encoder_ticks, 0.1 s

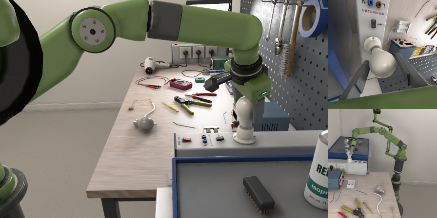R joints 35 54 47 2 75 -39, 559 -285 1020, 44 12 -89, 34 89 29, 68. Camera 18 -557 1305, 61 67 -43, 72 -69 -4
2442,2662,2578,2076,2896,1606,68

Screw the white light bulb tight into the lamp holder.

2442,2662,2578,2076,2896,1606,53
